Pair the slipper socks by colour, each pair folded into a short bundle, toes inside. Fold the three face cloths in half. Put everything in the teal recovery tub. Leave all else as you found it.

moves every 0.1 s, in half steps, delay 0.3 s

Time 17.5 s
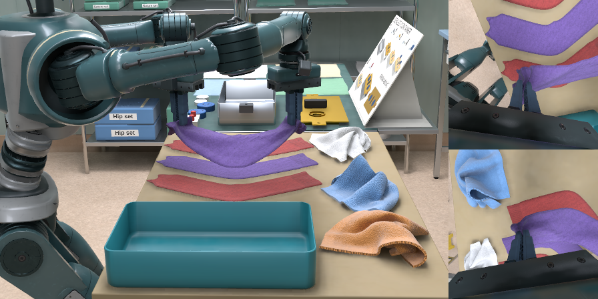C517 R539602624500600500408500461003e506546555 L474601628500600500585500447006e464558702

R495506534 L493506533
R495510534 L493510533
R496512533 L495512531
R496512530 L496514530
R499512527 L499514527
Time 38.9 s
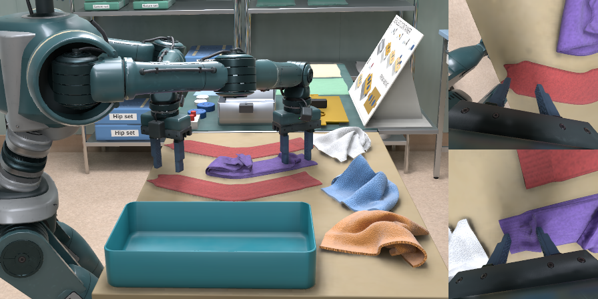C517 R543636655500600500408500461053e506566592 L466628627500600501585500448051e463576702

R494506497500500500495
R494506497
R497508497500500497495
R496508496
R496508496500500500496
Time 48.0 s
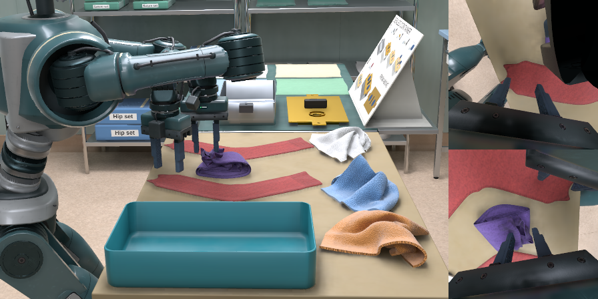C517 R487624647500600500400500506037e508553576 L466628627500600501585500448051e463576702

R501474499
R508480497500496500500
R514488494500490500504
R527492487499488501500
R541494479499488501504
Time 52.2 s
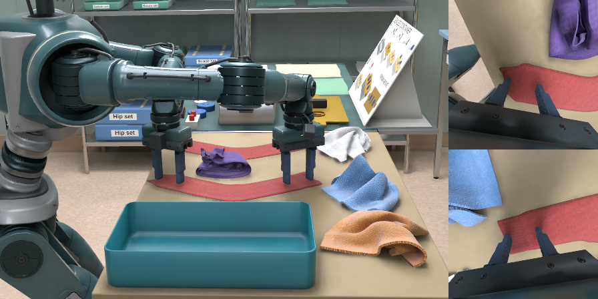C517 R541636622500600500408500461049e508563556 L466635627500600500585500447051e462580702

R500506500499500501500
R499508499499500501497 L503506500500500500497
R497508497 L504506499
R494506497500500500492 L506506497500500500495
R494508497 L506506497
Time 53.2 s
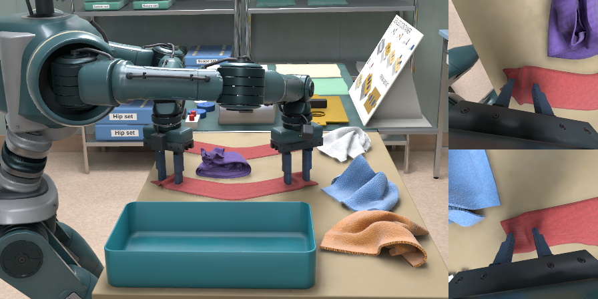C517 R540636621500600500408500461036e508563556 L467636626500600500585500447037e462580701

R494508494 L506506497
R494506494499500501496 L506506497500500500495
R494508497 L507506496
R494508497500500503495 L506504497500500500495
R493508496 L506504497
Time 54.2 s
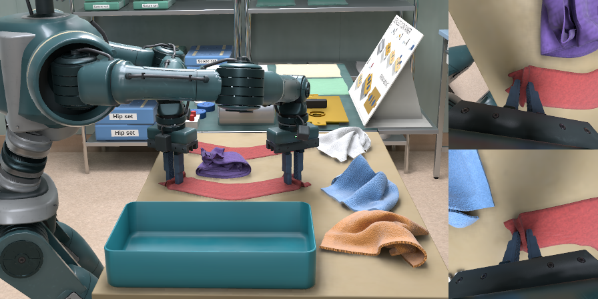C517 R537636620500600500408500461015e507562553 L470636625500600500585500447014e462580700

R496508496 L506506497500498500495
hold
hold
L500504500
hold
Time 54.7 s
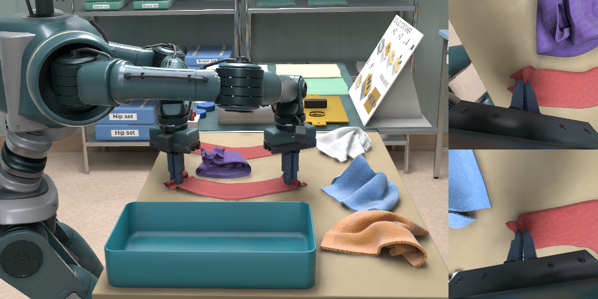C517 R536636620501600500408501461004e507562553 L471636624500600500585500447003e463580699

L500506500
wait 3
R497504497 L500502500
R497500497 L500498500
R499490499499500501495 L500488500
R500482500 L500480500
R500474500 L500474500
R500470500 L500470500
R500466500 L500468500
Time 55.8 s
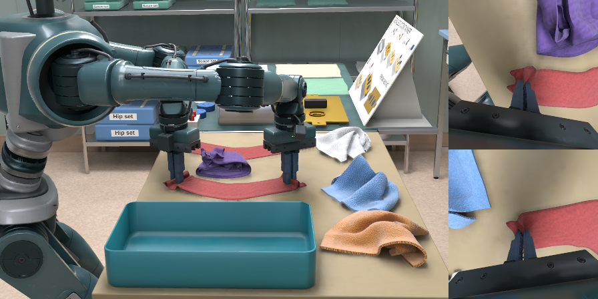C517 R536635619500600499408500461004e507562552 L471635624500600500585500447003e463579699

R500466500 L500466500
R500462500 L500462500
R500460503 L499460501
R500456503 L500458503
R500454503 L501454504
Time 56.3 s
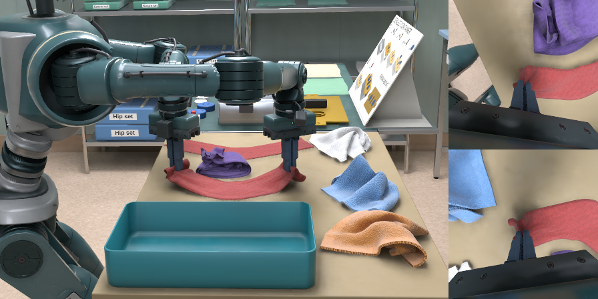C517 R536627619500600499408500461003e507558552 L471626624500600500585499447003e464576699

R499450504 L501450504
R500446506 L500448506e503460503
R501444507 L500444506e503442503
R501442507e497470506 L500442506e500438506
R500440506 L500440506e497442506
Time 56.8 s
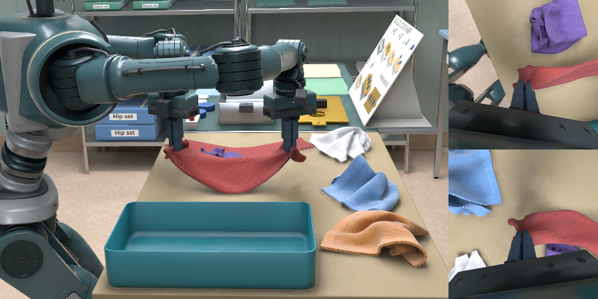C517 R536615620500600499408500461003e507553551 L471614625500600500585499447003e464570699

R500438506 L501440507e494438506
R500452506 L500450506e494452503
R501466504 L501464504e496470501
R501484501 L501484501e497486503
R500494500
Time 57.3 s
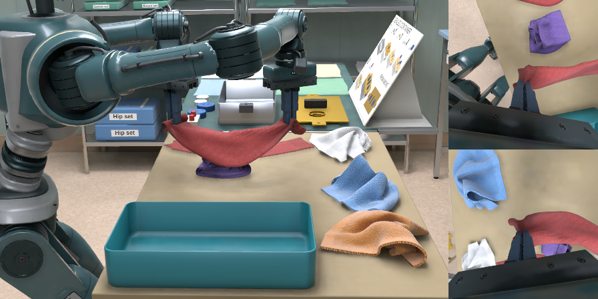C517 R536599622500600499408500461003e506546553 L471599626500600500585500447003e464554701

L500500500
hold
hold
hold
hold
B501503498
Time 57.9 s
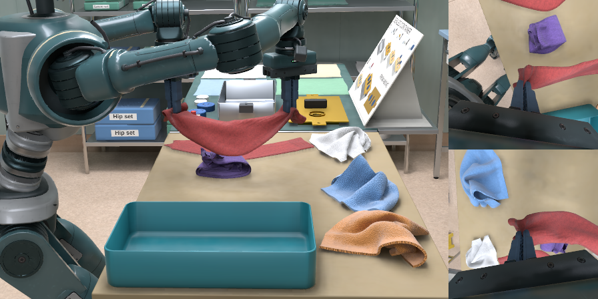C517 R536595622500600499408500461003e506544554 L471594627500600500585500447003e463550701

B504509495
B507516492
R500500503500500500500 B509522490
B511527487
B513531485
B514534483
B514535483
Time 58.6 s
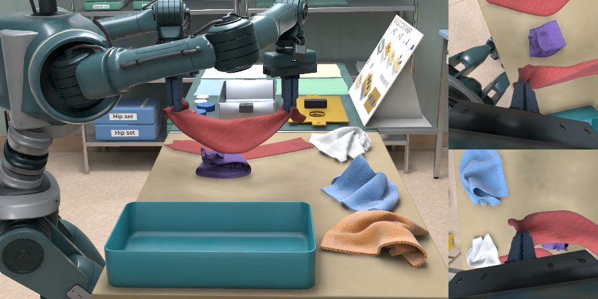C517 R537595626500600499407500463003e505544558 L472594632500600500584500446003e465550706

B514535483
B514533483
B513530484
B511527486
B509522489
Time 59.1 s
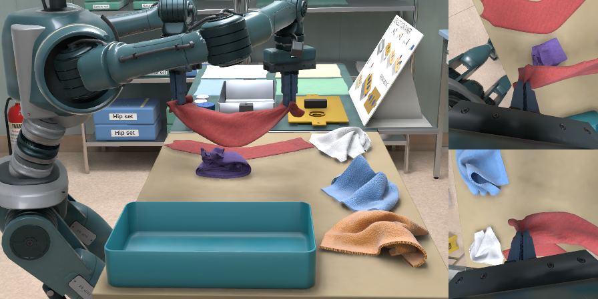C517 R537595637500600500405500469003e501544571 L473594647500600500580500441003e471550721

R500500500 B506516492
B504509496
hold
hold
hold
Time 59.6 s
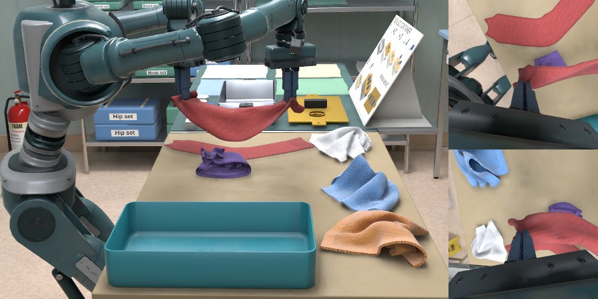C517 R539595645500600499404500473003e500544581 L475594658500600499578499437003e477550732

L500500500500502500500
hold
hold
hold
hold
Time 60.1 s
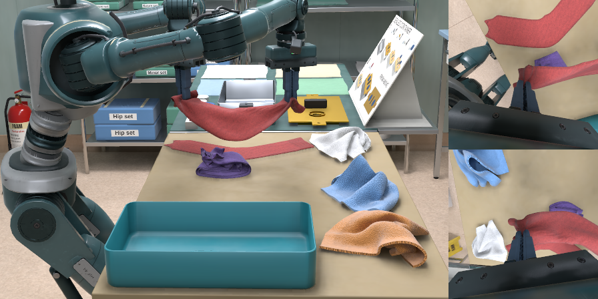C517 R539595645500600500404500473003e500544581 L475594658500600500577500436003e477550733

hold
R500500506 L500500506
R500500514500498500500 L499500510500498500500
R500500523 L497500517500496500500
R500500528500498500500 L497500523500496500500
R500500534500496500500 L497502528500496500500
R500502540500496500500 L499502533501494501500
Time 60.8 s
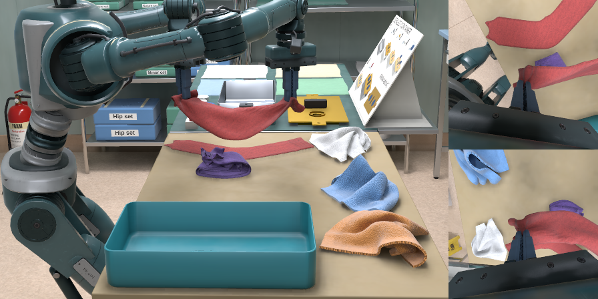C517 R539595647500600499404500472003e500544583 L475594660500600499578499437003e477550734

R500502542500496500500 L497504534501492501500
R500502542501494499500 L497504534500492500500
R500502542501494499500 L496506533500492500500
R500504540500494500500 L497506531500492500500
R502504535500494500500 L499508527501492501500
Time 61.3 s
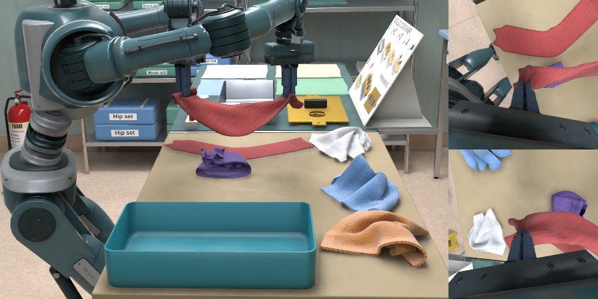C517 R539595657500600499405499469003e502544591 L475595668500600500581500441003e475551741

R502504533501494499500 L499508521501492501500
R500504531501494499500 L500514517
R499506527500496500500 L500518514
R500508525500496500500 L500526514
R500510520 L500530511
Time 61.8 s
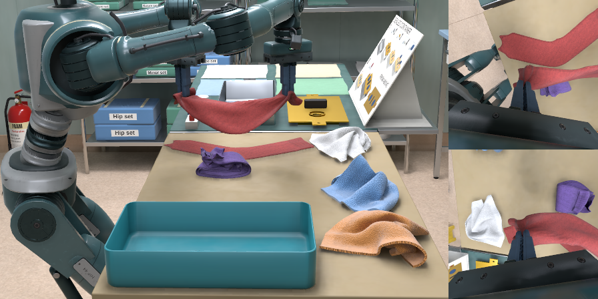C517 R539596667500600500407500464003e504545600 L474596675500600500585500447003e472552749

R502518516500498500500 L501534510
R502528516 L501538510
R500536514 L500538511
R500542511 L500536511
R500544511 L501532513
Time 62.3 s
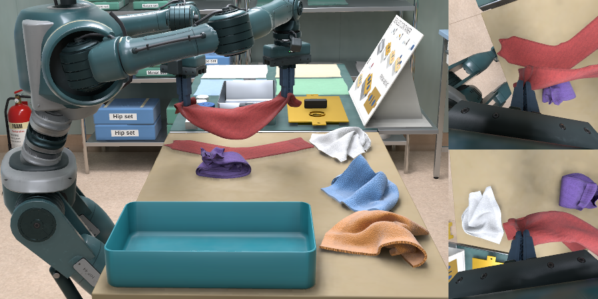C517 R539599673500600500408500461003e504546606 L474604678499600500585501447003e471557752

R501542513 L502530516
R502540516 L502528518
R502536518 L500528520
R502532521 L502528521
R502530524 L503526523
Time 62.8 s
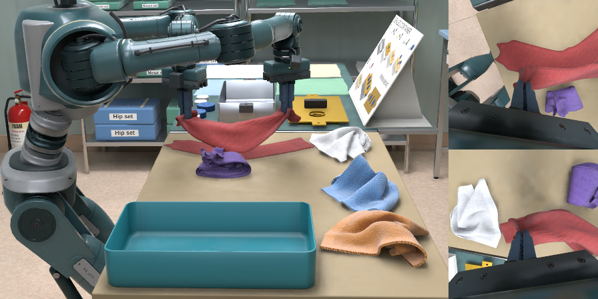C517 R539610676500600500408500461003e505551609 L474613682499600500585501447003e469562756

R503532523 L502526518
R503532523 L502528516
R502532521 L502530516
R502534518 L502532516
R503536517 L501534513
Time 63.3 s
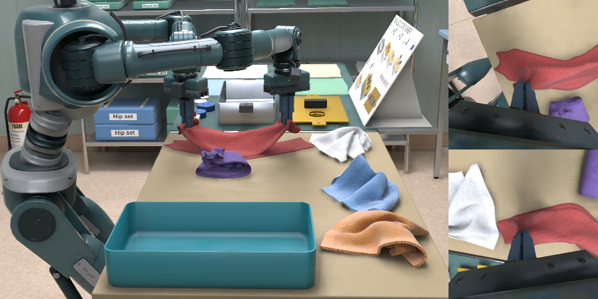C517 R540619682500600500408500461003e505556615 L475621687499600500585501447003e466566761

R503538514 L503534511
R503536511 L501530507
R501532507 L500522503
R500524503 L500518500
R500518500 L500514500
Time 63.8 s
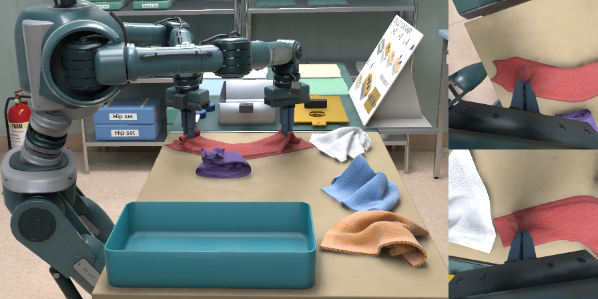C517 R540629687500600500408500461003e504562621 L475630691499600500585501447003e463571765

R500512500 L500510500e501496499
R500508500 L500506500e501496499
R500504500 L501504501
R500504500
L500502500
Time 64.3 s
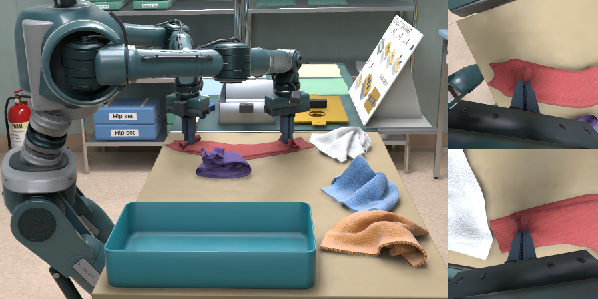C517 R540634687500600500408500461003e504565623 L475634691500600500585501447003e463573765

hold
hold
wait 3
R504500501500500500510 L499500501499500499510
R506500503500500500514 L494500503499500499514
R507500504 L492500506500500500500
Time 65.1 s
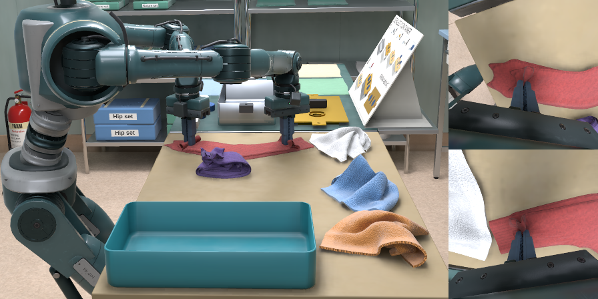C517 R540635687500600500408500461003e504566623 L475634691500600500585501447003e462573765

R509500503500500500513 L492500506500500500509
R509500503 L493500504
R507500504500500500509 L493500504500500500509
R507500504 L493500504
R509500503500500500509 L493500504500500500508
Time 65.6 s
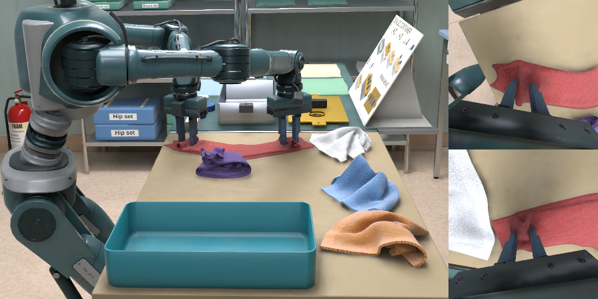C517 R542635688500600500408500461026e504566624 L474634692500600500585500447026e461573766

R509500503 L493500504
R507500504500500500509 L493500504500500500509
R507500504 L493500504
R507500504 L493500504
hold
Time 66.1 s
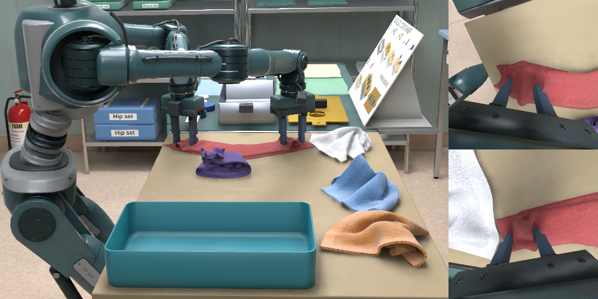C517 R544635689500600500408500461048e503566627 L472634693500600500585500447047e460573767

L499500501
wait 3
L500502500
L500506500
L500506500
L500506500
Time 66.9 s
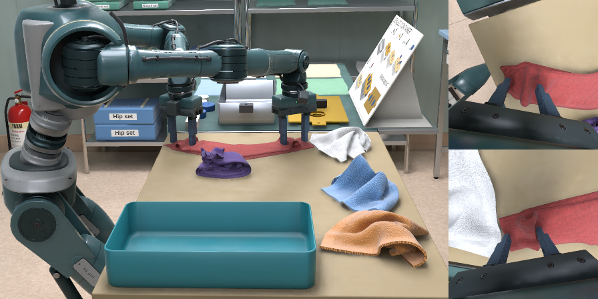C517 R545635690500600500408500461052e502567629 L471634694500600500585500447052e460573768

L500506500
L500506500
L500506500
L500506500501500501495
L501506499
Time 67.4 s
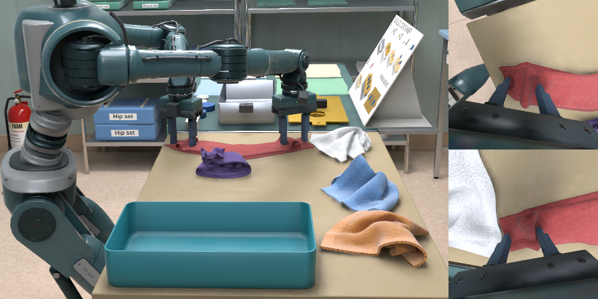C517 R545635690500600500408500461052e502567629 L471635694500600500585499447052e459574768

L503506497501500501491
L501506499
L501504499501500501495
L504504499
L504506499500500503495
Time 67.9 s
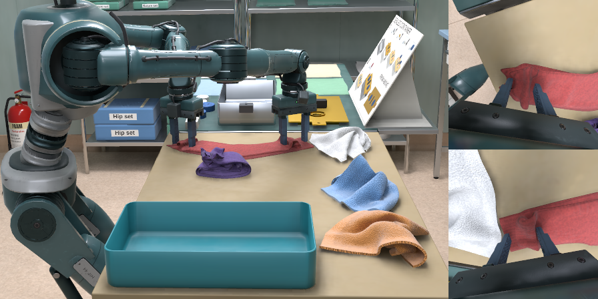C517 R545635690500600500408500461052e502567629 L471635693501600500585499447042e460574768

L504506499
L504506499500500500496
L506504497
L504506499501500501495
L504506499
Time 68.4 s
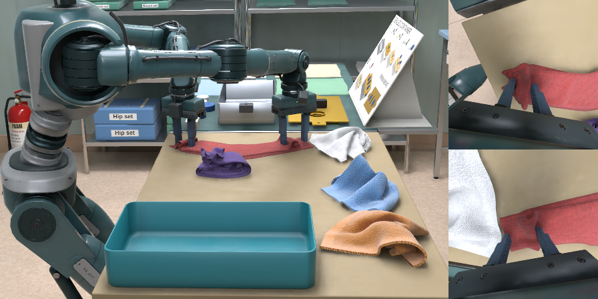C517 R545635690500600500408500461052e502567629 L472635693500600500585500447032e460574767

L503504497501500501495
L506506497
L504506499500500500496
L504506499
L504506499500500503493
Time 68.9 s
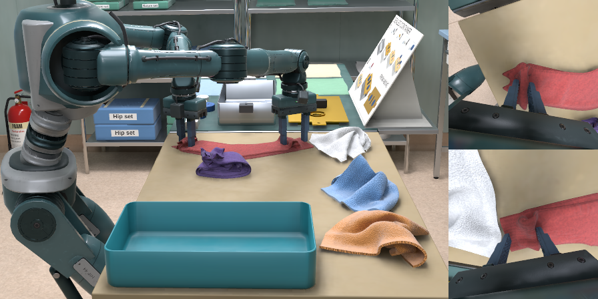C517 R545635690500600500408500461052e502567629 L473635692501600500585500447018e461574766

L506506497500500503493
L504506496
hold
hold
hold
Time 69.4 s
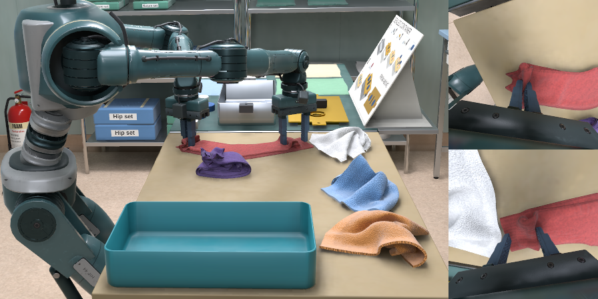C517 R545635690500600500408500461052e502567629 L475635691500600500585500447006e462574765

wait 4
L501496499500498500500
L504492499500496500500
L507484499500494500500
L508476497500494500500
L513470496500492500500
L517470494501490501500
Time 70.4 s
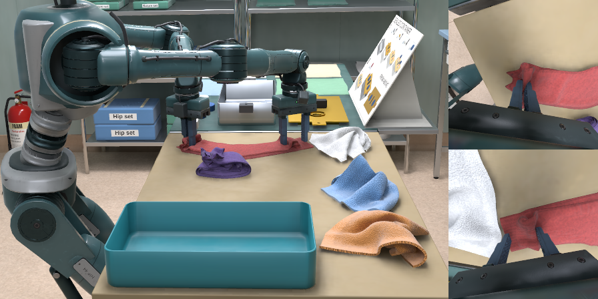C517 R545635690500600500408500461052e502567629 L475634691500600500586500448006e462574765

L523472491500488500500
L525474491500488500500
L531478491500488500500
L532482490500490500500
L532486490500490500500
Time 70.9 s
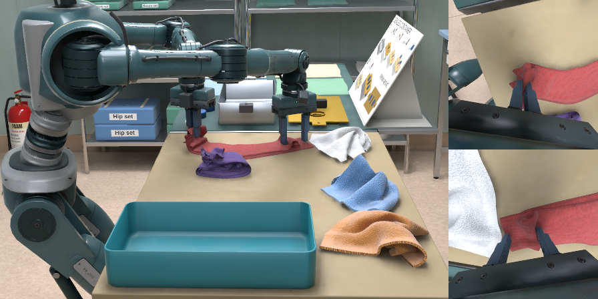C517 R545635690500600500408500461052e502567629 L479627689500600500590500456006e464570763

L534486488500490500500
L535488487500490500500
L537492488501490499500
L537496488501490499500
L537500488499488499500
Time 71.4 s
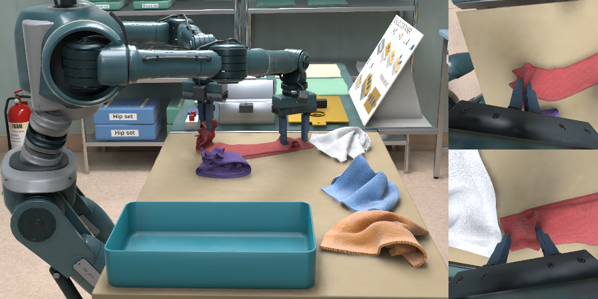C517 R545635690500600500408500461052e502567629 L488622687499600500594501465006e467568759

L535502487499488499500
L535504487500490500500
L535506487500490500500
L535510490500488500500
L534514488500488500500e510498479
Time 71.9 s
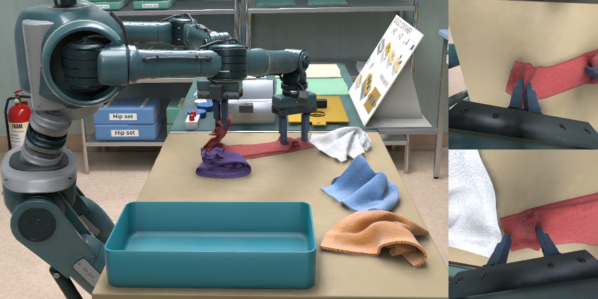C517 R545635690500600500408500461052e502567629 L498621684500600500597500475006e470568753

L532518490500488500500
R501500499 L527522493499488499500
L521528493499488499500
L517528494500490500500
L513526496500492500500
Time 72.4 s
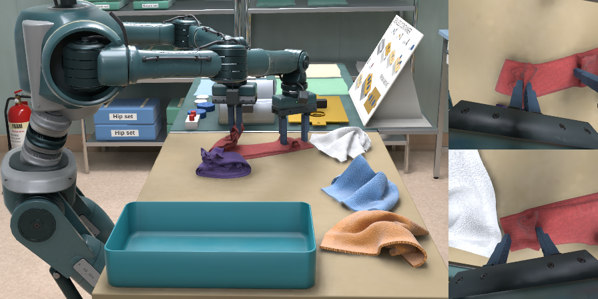C517 R545635690500600500408500461052e502567629 L507624681499600501599501485006e473568747

L507522496500494500500
L504516499500496500500
L503508500
hold
hold
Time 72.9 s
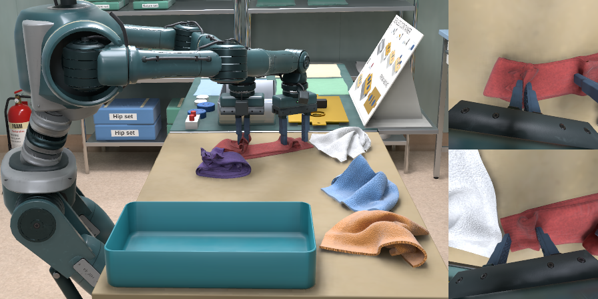C517 R545635689500600500408500461052e502567629 L511631679499600500600501493006e474572744

L500502500500498500504
L503502500500498500512
hold
L503500500500500500512
hold
L503500500500500500509
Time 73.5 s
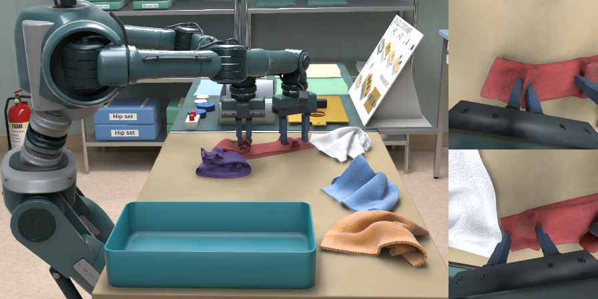C517 R545635689500600500408500461052e502567629 L512633679499600500600501495015e474573744

L503500500
L503498500
L501488499
L500476500
L500462500
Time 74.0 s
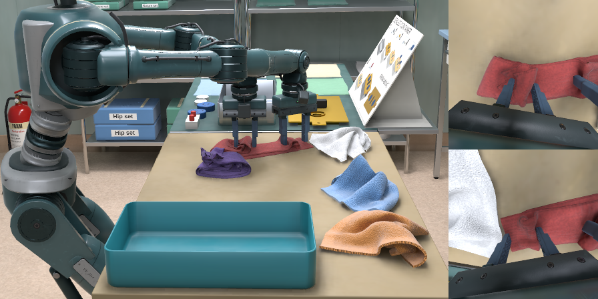C517 R545635689500600500408500461052e502567629 L512633679499600500600501495036e474573743

L499454501501502499500
L494452503501508499500
L490454510501514499500
L483460528503522500500
L476466544503530500500e482474547
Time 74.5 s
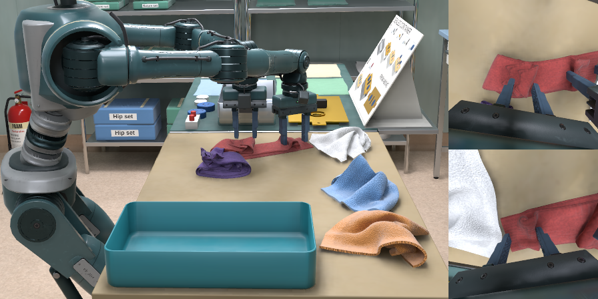C517 R545635689500600500408500461052e502567629 L512625679500600500600500494036e474569744

L471472561504532499500
L469476571504532499500
L475478574504532499500
L481480571504532499500
L489480565506532497500
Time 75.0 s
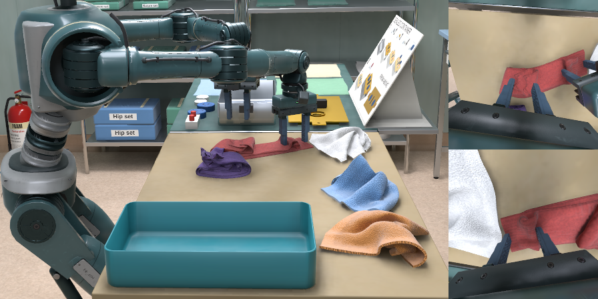C517 R545635689500600500408500461052e502567629 L507615688501600502596499473036e471563753

L496482558506532497500
L503484554507532496500
L506484554507532496500
L506484554506532494500e471482530
L507486552506532494500e468486533
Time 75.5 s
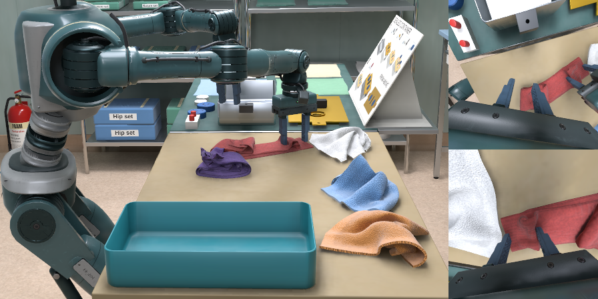C517 R545635689500600500408500461052e502567629 L503609706505600505584498445036e461560767

L509486551507530493500
L510488547507530493500
L512490542507532496500
L513490538507532496500
L516490535504532493500
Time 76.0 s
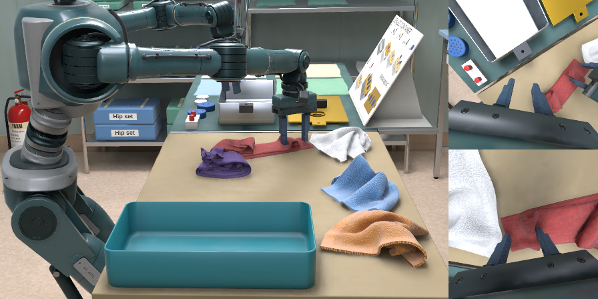C517 R545635689500600500408500461052e502566629 L505605720513599508564498423036e453557776

L519490530504532490500
L524492527504530490500
L533492524503530491500
L541492524503530491500
L544492521504530490500
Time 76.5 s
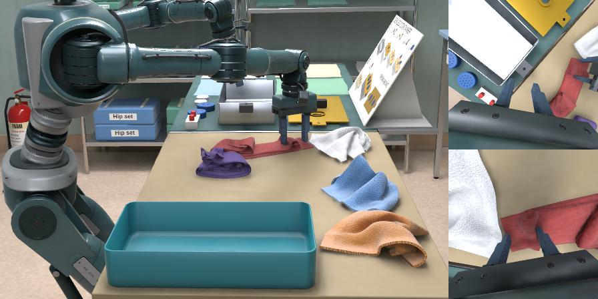C517 R545635689500600500408500461052e502566629 L509603730522597508538499408036e446557781

L541494515503528491500
L535496510501524493500
L527498507501516493500
L518498504501510496500
L510498501500506497500
